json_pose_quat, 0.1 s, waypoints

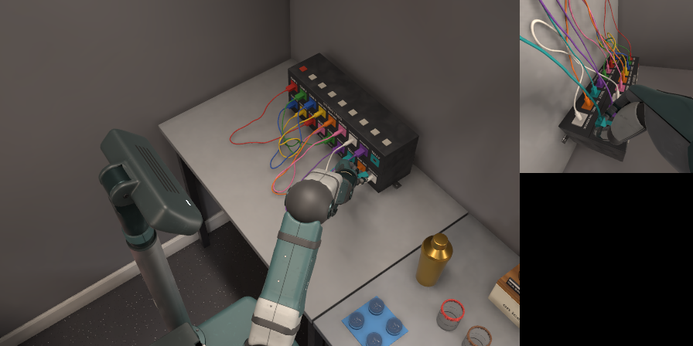R 639 364 139, 74 -14 -65, 19 98 0, 7, tips 15 32 125, 15 62 126, 7 45 63. Base. Camera -132 -382 1497, 30 54 -78, 83 -55 -6
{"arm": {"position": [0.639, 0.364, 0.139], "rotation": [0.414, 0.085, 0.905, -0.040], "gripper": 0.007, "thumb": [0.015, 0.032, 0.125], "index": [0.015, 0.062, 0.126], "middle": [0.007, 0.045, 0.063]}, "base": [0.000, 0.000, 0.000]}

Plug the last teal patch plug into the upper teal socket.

{"arm": {"position": [0.664, 0.390, 0.138], "rotation": [0.415, 0.083, 0.905, -0.037], "gripper": 0.000, "thumb": [0.016, 0.046, 0.120], "index": [0.017, 0.048, 0.121], "middle": [0.007, 0.045, 0.064]}}
